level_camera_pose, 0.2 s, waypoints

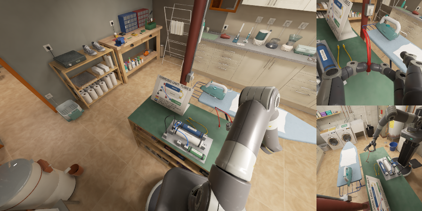R 567 768 475, -15 53 83, 95 -16 27, 5, tips 0 -17 157, 30 94 176, 0 12 159, -30 95 176. Base. Camera 997, 0 76 65, 100 0 0
R642692369485553583595484527005t500500500i500500500m500500500r500500500 B500500500

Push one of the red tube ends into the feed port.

R638690371496547588598485512000t500514491m500477486
